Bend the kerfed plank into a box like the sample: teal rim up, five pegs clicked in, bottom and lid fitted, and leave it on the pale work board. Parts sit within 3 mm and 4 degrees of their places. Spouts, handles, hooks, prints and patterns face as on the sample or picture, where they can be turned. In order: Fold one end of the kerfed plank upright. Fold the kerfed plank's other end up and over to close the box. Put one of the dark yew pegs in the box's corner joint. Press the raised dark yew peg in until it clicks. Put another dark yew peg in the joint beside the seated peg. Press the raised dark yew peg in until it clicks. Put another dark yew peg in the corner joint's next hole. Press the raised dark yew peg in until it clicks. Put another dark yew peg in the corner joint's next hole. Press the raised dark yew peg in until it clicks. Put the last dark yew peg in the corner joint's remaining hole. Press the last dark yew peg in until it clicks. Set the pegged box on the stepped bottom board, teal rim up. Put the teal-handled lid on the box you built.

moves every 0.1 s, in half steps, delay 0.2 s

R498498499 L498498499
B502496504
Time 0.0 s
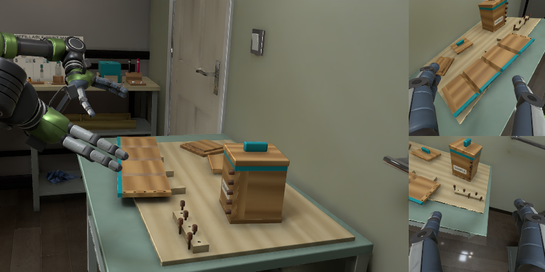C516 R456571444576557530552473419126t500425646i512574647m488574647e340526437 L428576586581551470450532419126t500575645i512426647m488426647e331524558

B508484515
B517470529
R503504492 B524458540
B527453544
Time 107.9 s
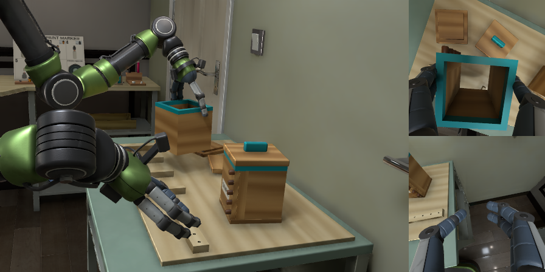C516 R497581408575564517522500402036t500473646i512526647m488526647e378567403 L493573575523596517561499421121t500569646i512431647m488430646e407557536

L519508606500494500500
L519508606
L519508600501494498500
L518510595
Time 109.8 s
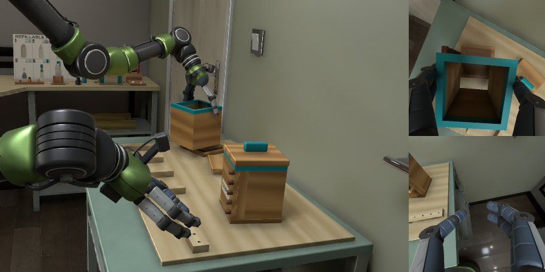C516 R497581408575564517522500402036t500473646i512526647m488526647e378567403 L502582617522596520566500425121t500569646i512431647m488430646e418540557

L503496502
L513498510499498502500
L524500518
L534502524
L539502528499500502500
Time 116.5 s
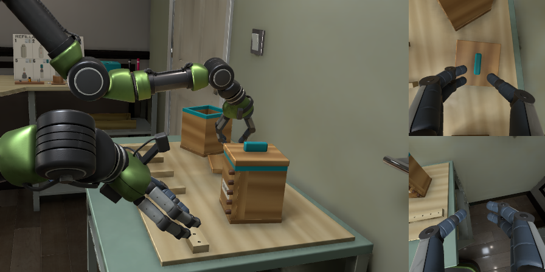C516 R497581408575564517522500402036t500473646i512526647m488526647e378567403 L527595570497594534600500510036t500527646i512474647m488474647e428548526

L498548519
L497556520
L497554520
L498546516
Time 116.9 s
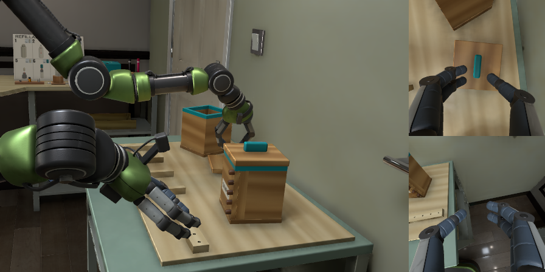C516 R497581408575564517522500402036t500473646i512526647m488526647e378567403 L527599572497594534600500510036t500527646i512474647m488474647e428547526

L497538513
L497528510
L497518508
L498508503
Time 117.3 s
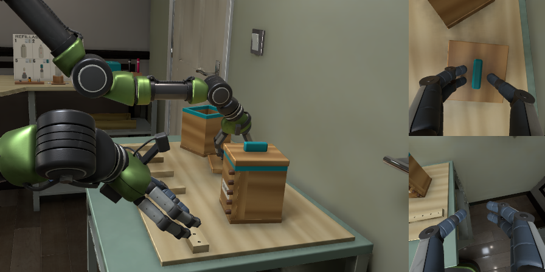C516 R497581408575564517522500402036t500473646i512526647m488526647e378567403 L527609575497594534600500510036t500527646i512474647m488474647e429546528

hold
hold
Lt500496500i500505500m500503501
Lt500488500i500513500m500510501
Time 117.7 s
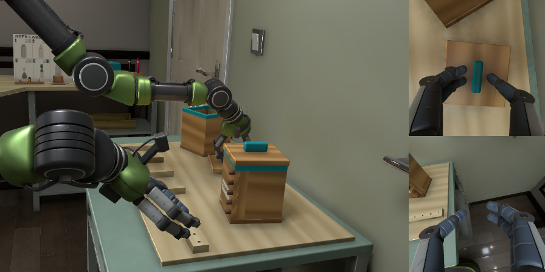C516 R496581408575564517522500402036t500473646i512526647m488526647e378567403 L527611576497594534600500510036t500527646i512474647m488474646e430545529

Lt500488500
Lt500495500i500506500m500511501
Lt500498499i500501499m500501499
Lt500489495i500506497m500506497
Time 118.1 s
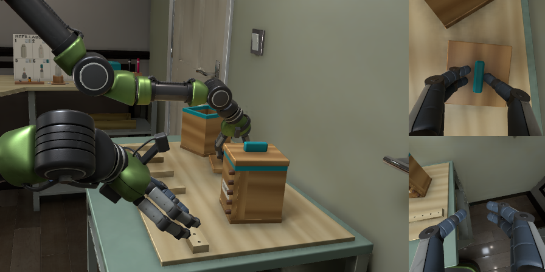C516 R497581408575564517522500402036t500473646i512526647m488526647e378567403 L527611576497594534600500510025t500521646i512481647m488477646e430545529

Lt500480491i500514494m500513495
Lt500474487i500518492m500518493
Li500520491m500514495
Lt500477488i500521491
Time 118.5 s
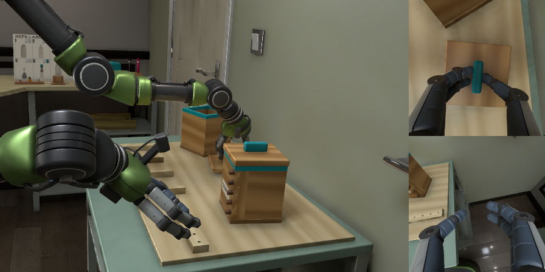C516 R497581408575564517522500402036t500473646i512526647m488526647e378567403 L527611576497594534600500510013t500515644i512486646m488484644e430545529

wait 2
L496498499
L496488499
L497470500
L497448500t500483492i500517493m500509497
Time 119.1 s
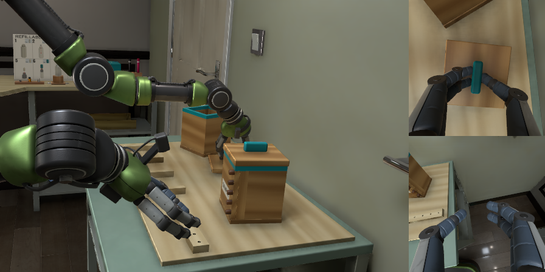C516 R497581408575564517522500402036t500473646i512526647m488526647e378567403 L527611576497594534600500510011t500514644i512486645m488486644e430545529

L497422498500502500500t500486494i500516493m500508497
L495404494500506500500t500485494i500517493m500510497
L497390488500516500500t500482492i500519492m500512496
L495384484500524500500t500479490i500521490m500514495
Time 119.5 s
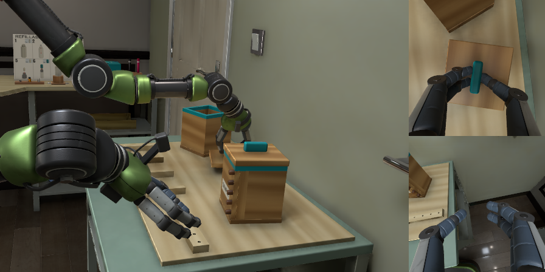C516 R497581408575564517522500402036t500473646i512526647m488526647e378567403 L527605576497594534600500510012t500514643i512486646m488485645e429546528

L492382478500532500500t500478489i500522490m500515494
L490380477500534500500
L481388485500538500500
L473400499500538500500
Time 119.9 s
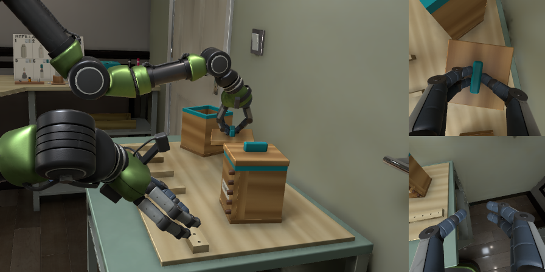C516 R497581408575564517522500402036t500473646i512526647m488526647e378567403 L526588574500594534600500500011t500514643i512486646m488485645e427548528

L453426525499538502500
L436446549499538502500
L422466571499538502500
L418478580500538500500
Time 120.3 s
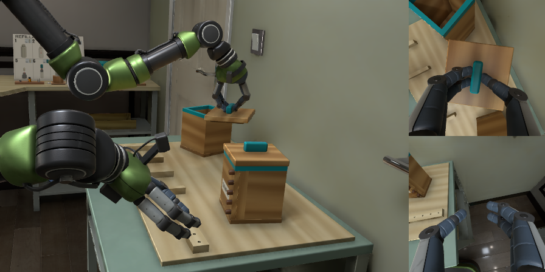C516 R497581408575564517522500402036t500473646i512526647m488526647e378567403 L524570572508594534598499478011t500514643i512486646m488485645e425548530

L420492584500538500500
L427500585500538500500
L434510583500538500500
L439516582500538500500
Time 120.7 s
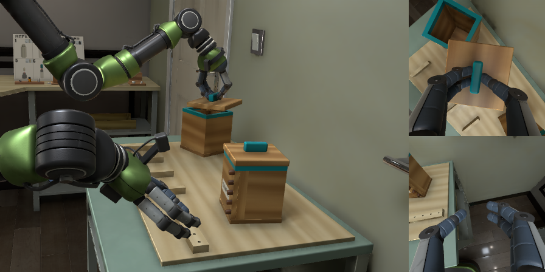C516 R497581408575564517522500402036t500473646i512526647m488526647e378567403 L510564586516594531589500455011t500514643i512486646m488485645e419551537

L444520578500536500500t500479490i500523489
L448518574499534502500
L458514558499528502500
L470508542500520500500
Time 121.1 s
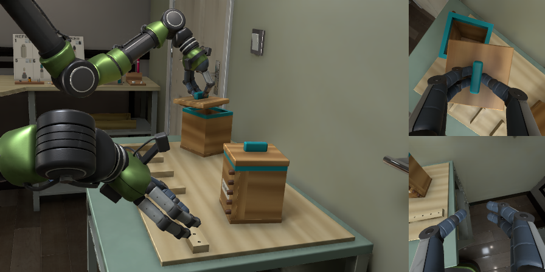C516 R497581408575564517522500402036t500473646i512526647m488526647e378567403 L499567600522594526577500436011t500514643i512486646m488485645e414550545

L483504522
hold
L496498499
hold
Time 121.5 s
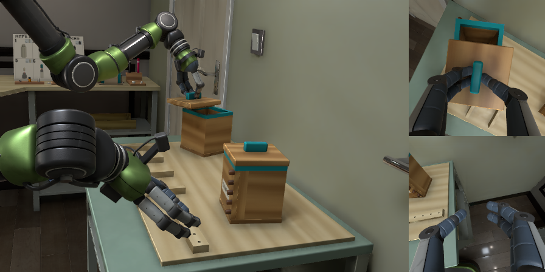C516 R497581408575564517522500402036t500473646i512526647m488526647e378567403 L494569608525594523568499426011t500514643i512486646m488485645e412548551

hold
hold
L505498504502500501500
L514500511503500502500
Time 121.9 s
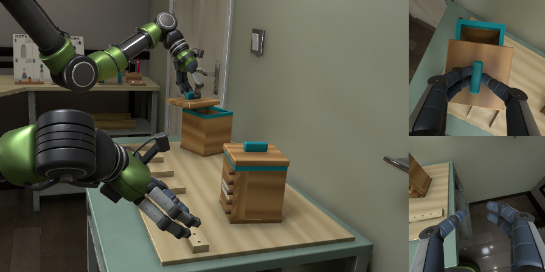C516 R497581408575564517522500402036t500473646i512526647m488526647e378567403 L494569609526594523567500426011t500514643i512486646m488485645e412548551

L527504521502498504500
L535506527504496505500
L540508531504496505500
L540508531505496506500t500480491
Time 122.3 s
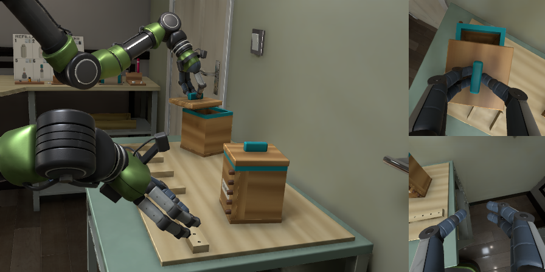C516 R497581408575564517522500402036t500473646i512526647m488526647e378567403 L496570611524594524567501426011t500514643i512486646m488485645e413546552

L540506531505496504500
L538506529505496504500
L528508522503496502500
L519512515503496502500
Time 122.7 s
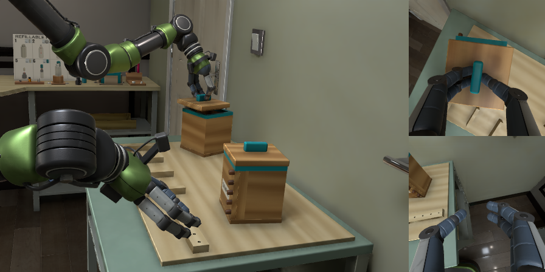C516 R497581408575564517522500402036t500473646i512526647m488526647e378567403 L503572616520594526569505428011t500514644i512486646m488485645e419540556

L508514506
L502514501
L498512499
L497512498
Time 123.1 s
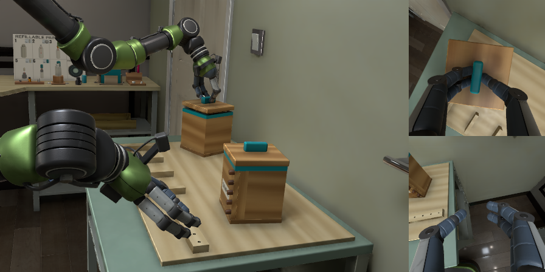C516 R497581408575564517522500402036t500473646i512526647m488526647e378567403 L507575620518594528570507429011t500514644i512486646m488485645e423536558

L497510498
L497508498
Lt500481491i500523488m500514494
hold
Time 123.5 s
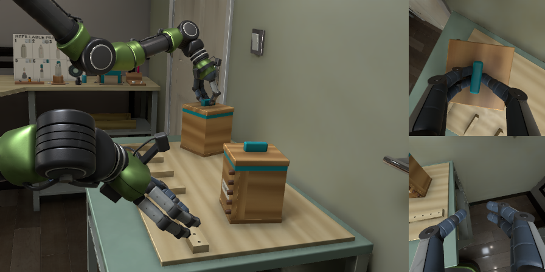C516 R497581408575564517522500402036t500473646i512526647m488526647e378567403 L507577620518594528570507429011t500514644i512486646m488485645e422537558

hold
Lt500490496i500512495m500507497
Lt500500501i500500501m500500501
Lt500502500i500499500m500499500
Lt500503500i500498500m500497500
L498504499t500504500i500497500m500496500
Lt500509501i500490500m500491501
Lt500514501i500486500m500483502
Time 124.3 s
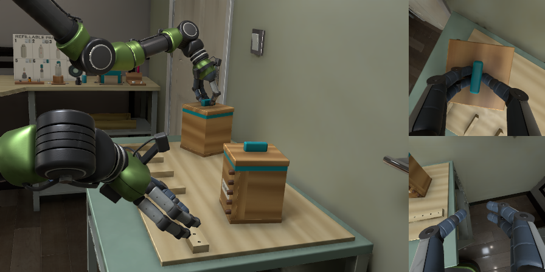C516 R497581408575564517522500402036t500473646i512526647m488526647e378567403 L507577620519594528570507429015t500516644i512484646m488484645e422537558

Lt500516501m500481502
Lt500516501i500493500m500482501
Lt500513501m500487500
Lt500511501m500499500
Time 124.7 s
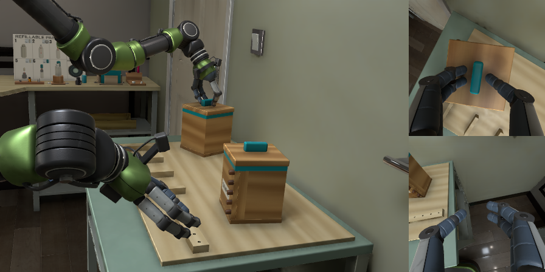C516 R497581408575564517522500402036t500473646i512526647m488526647e378567403 L507577620518594528571507429032t500524644i512474646m488475646e423537558

L498502496m500506500
Lm500508500
L499500494t500504501m500506500
hold
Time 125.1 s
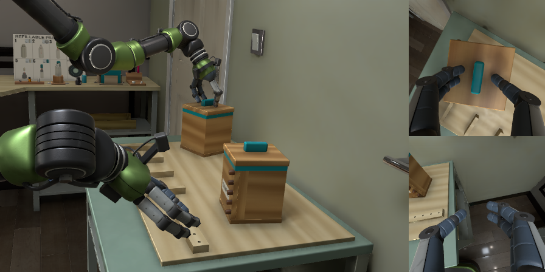C516 R497581408575564517522500402036t500473646i512526647m488526647e378567403 L507577620519594528571507430052t500535645i512470646m488463646e422537558

L498496496t500501501
L496490495t500500501
L495480494t500499501
L493468489t500496500
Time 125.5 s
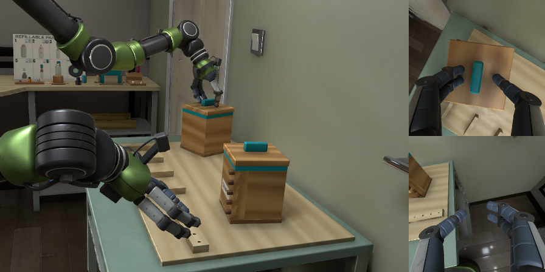C516 R497581408575564517522500402036t500473646i512526647m488526647e378567403 L507576620519594528571507429050t500537645i512470646m488469646e422537558

L491454488t500495499
L489440484
L487426480
L484418478t500499500
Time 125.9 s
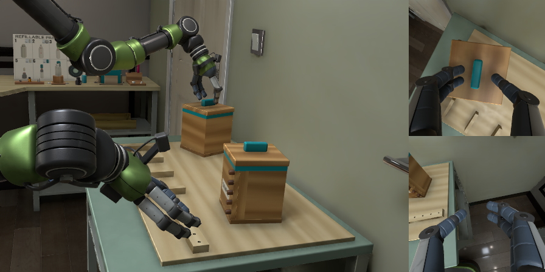C516 R497581408575564517522500402036t500473646i512526647m488526647e378567403 L507572619518594528570507429048t500534646i512470646m488469646e422537558

L484414475
L484424478
L488438483
L491460488
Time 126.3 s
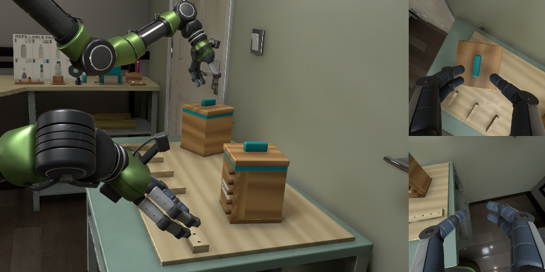C516 R497581408575564517522500402036t500473646i512526647m488526647e378567403 L504560616518594528570507429046t500532645i512470646m488469646e423537557

hold
hold
hold
hold
